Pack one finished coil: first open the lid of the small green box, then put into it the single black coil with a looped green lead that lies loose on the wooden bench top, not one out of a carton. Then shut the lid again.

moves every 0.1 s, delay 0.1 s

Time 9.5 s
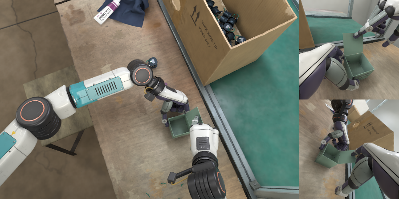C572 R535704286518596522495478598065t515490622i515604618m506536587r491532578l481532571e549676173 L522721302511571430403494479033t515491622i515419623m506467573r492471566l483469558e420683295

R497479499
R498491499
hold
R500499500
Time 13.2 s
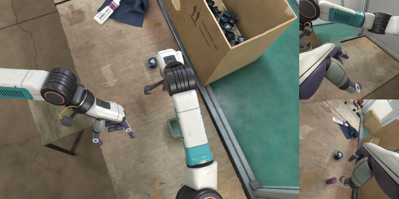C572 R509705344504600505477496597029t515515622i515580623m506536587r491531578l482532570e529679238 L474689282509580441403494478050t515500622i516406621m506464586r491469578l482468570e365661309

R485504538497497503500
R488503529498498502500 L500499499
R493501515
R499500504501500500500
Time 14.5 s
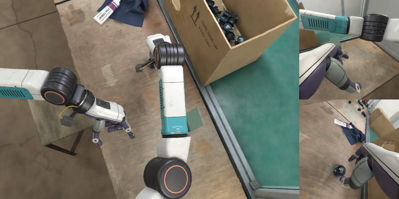C572 R502712358500600500474500597029t515515622i515580623m506536587r491531578l482532570e509676255 L474689282508580440403494478050t515500622i516406621m506464586r491469578l482468570e365661309

R499514499
R500513499
R501507499
R500501499
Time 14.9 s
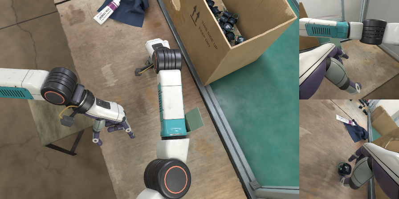C572 R501720358500600499475501597029t515515622i515580623m506536587r491531578l482532570e509680255 L474689282508580440403494478050t515500622i516406621m506464586r491469578l482468570e365661309

hold
R500500500
hold
hold
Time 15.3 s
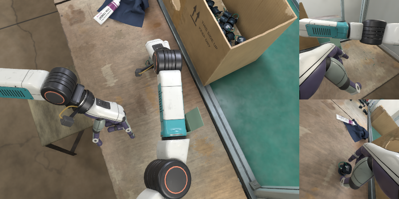C572 R501720358500600499475501597029t515515622i515580623m506536587r491531578l482532570e509680254 L474689282508580440403494478050t515500622i516406621m506464586r491469578l482468570e365661309

hold
hold
hold
R500498499
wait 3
Rt500503500i500498500
Rt500506500i500494500
Rt500509500i500491500
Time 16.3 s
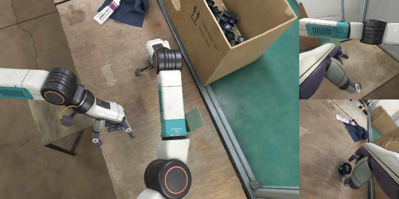C572 R501720358500600499475501597029t515515622i515580623m506536587r491531578l482532570e509680254 L474689282508580440403494478050t515500622i516406621m506464586r491469578l482468570e365661309

Rt500509500i500489500
Ri501489499
Rt500506500i501494500
Rt500500499i500498500r500500499
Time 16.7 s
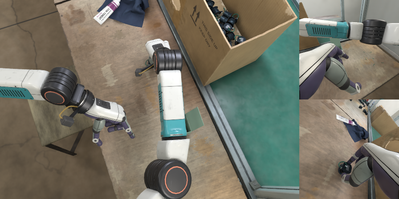C572 R501720358500600499475500597014t515524622i515570623m506536587r491531578l482532570e509680254 L474689282508580440403494478050t515500622i516406621m506464586r491469578l482468570e365661309

R499499500t500505498i500494499m500499498r500499498l501500499
Rt501509497i501489498m500498496r500499496l501499496
Rt501511497i502488498m500498496r500499496l502499496
Rt501512497m500498496r500499496l502499496
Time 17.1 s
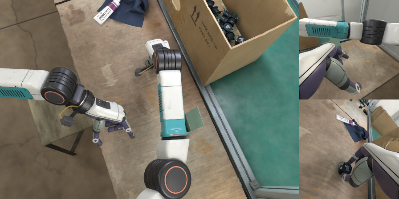C572 R501720358500600499475501597011t515524622i515566623m506535585r492531577l482532569e509680255 L474689282508580440403494478050t515500622i516406621m506464586r491469578l482468570e365661309

Rm500498496r500499496l502500496
Ri501490498m500499496r500499496l501499496
Ri501489498m500499496r500499496l501499496
Rm500499496r500499496l501500496
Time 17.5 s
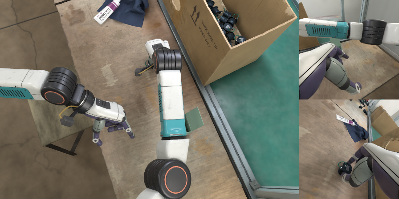C572 R501720358500600500475500597009t515526621i516565623m507533580r492530572l484531563e509680255 L474689282508580440403494478050t515500622i516406621m506464586r491469578l482468570e365661309

R500492499m500499496r500499496
R500478499m500499496r500499496
R503469491500497500500i501491498m500499496r500499496l500500498
R507468478500492500500e524491485
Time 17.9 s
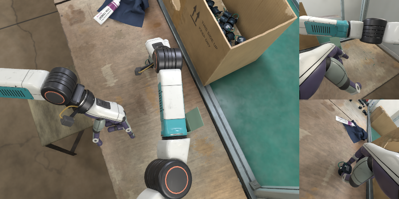C572 R501716358500600500475500597008t515525622i515564623m507532575r492528568l484530559e510679255 L474689282508580440403494478050t515500622i516406621m506464586r491469578l482468570e365661309

R512473466500487500500m500500497r500500497l500501499e533496476
R515478458500484500500e535501471
R515484453500482500500e533504469
R516490451499481501500m500501498r500501498
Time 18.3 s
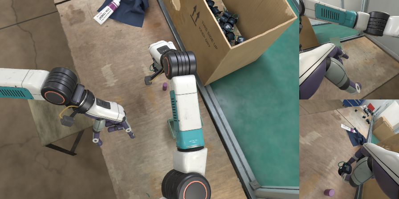C572 R505704345501600500459500591008t515525621i515565623m507532571r492528566l483531557e522677245 L474689282508580440403494478050t515500622i516406621m506464586r491469578l482468570e365661309

R517494451499481501500
R517498451499481501500
R517499450499480501500
R517498450499480500500
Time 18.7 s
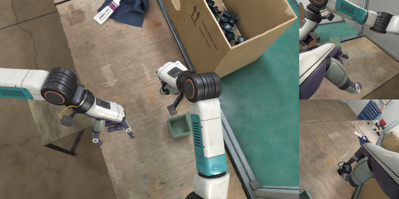C572 R513701324501600501435500576009t515525621i515565623m507533570r492529565l483531556e534680231 L474689282508580440403494478050t515500622i516406621m506464586r491469578l482468570e365661309

R516497451499481500500
R516496451499481501500
R513497462499485501500
R506499481499492500500
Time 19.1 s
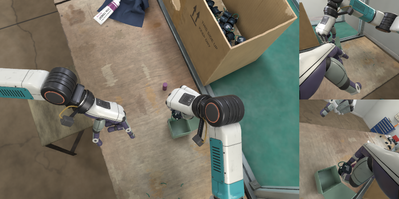C572 R520700302501600501416500555009t515525621i515565623m507533570r492529565l483531556e542682217 L474689282508580440403494478050t515500622i516406621m506464586r491469578l482468570e365661309

hold
hold
R500499500
R501506500e501500497
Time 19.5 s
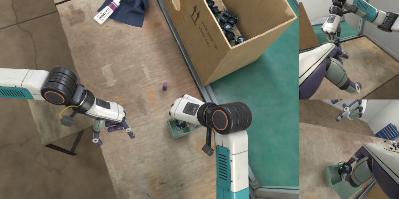C572 R521700298501600500413500548009t515525621i515565623m507533570r492529565l483531556e543682214 L474689282508580440403494478050t515500622i516406621m506464586r491469578l482468570e365661309

R501519500500500501500e501506495
R501528500e500511494
R500529500
R500523500
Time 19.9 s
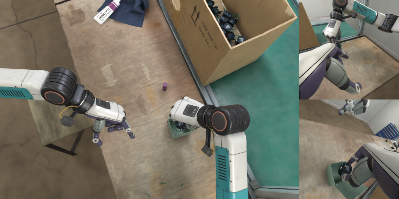C572 R522705298500600500413500548009t515525621i515565623m507533570r492529565l483531556e543684213 L474689282508580440403494478050t515500622i516406621m506464586r491469578l482468570e365661309

R500518499
R500512499
hold
R499500500
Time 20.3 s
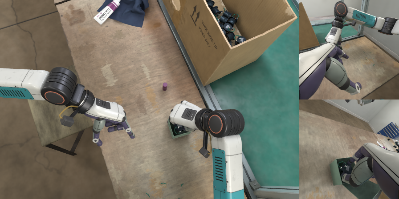C572 R522715298500600500413500549009t515525621i515565623m507533570r492529565l483531556e543688211 L474689282508580440403494478050t515500622i516406621m506464586r491469578l482468570e365661309

hold
hold
Rt501506499i501495499
Rt500499500i500499500r500500499
Ri500501500r500500499
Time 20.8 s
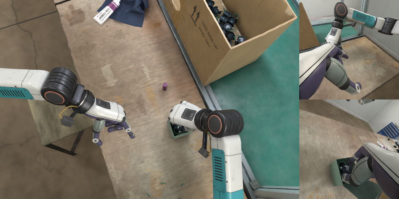C572 R522716298500600500413500549009t515525622i515565623m507533570r492529565l483531556e543688211 L474689282508580440403494478050t515500622i516406621m506464586r491469578l482468570e365661309

Rr499500500
Rt500499500i500501500r499500500
Rr500500499
Rt500496500i500504500r500500499
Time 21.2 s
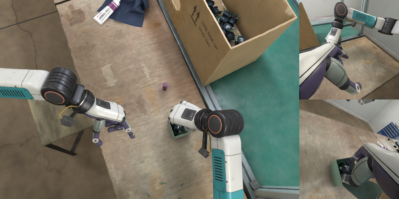C572 R522716298500600500413500549012t515523622i515567623m507533570r492529565l483531557e543688211 L474689282508580440403494478050t515500622i516406621m506464586r491469578l482468570e365661309

Rm500500501r501500500l500500501
hold
hold
Ri499503500
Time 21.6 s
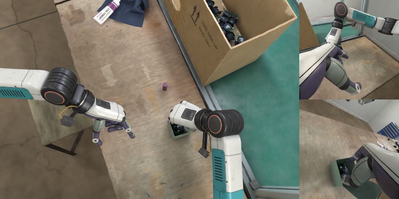C572 R522716298500600500413500549015t515521622i515569623m507533570r493529565l483531557e543688211 L474689282508580440403494478050t515500622i516406621m506464586r491469578l482468570e365661309

Rt500498500r499500500
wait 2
Rt500497500i500504500
Ri500504500
Ri500504499
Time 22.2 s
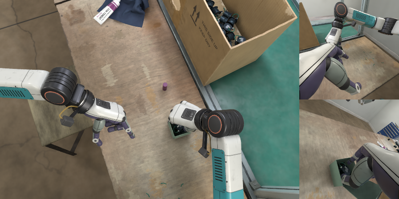C572 R522716298500600500413500548015t515521621i515569623m507533571r492529566l483531557e543688211 L474689282508580440403494478050t515500622i516406621m506464586r491469578l482468570e365661309

Ri499505499
R500498499t499496500
R500495499t499499501i499507501m499504516r499503512l499501513
R500487500t500505500i500501501m500503515r499502511l499501512
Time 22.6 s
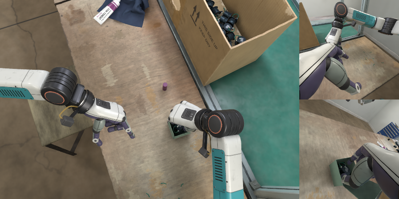C572 R522716298500600500413500549014t516522621i515568622m507533571r492529566l483531557e543688211 L474689282508580440403494478050t515500622i516406621m506464586r491469578l482468570e365661309

R500478500500501500500t501510499i501493500m500502507r500501504l500501506
R502468500499503501500t501512498i501489499m500499496r500499496l501500496
R506461500498506502500t500497501i500503500m500501503r500501502l500501502
R512458500497511503500m500501503r500501503l500501502
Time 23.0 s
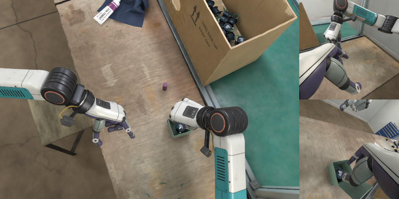C572 R522707298499600499414500550005t516530620i516565622m507535582r492530574l482532566e543685213 L474689282508580440403494478050t515500622i516406621m506464586r491469578l482468570e365661309

R517461499496516505500
R522470498495519507500m500501502r500500501l500500503e505482495
R524482498494522507500r500500501l500500503e505488491
R525493498494523507500t500499500
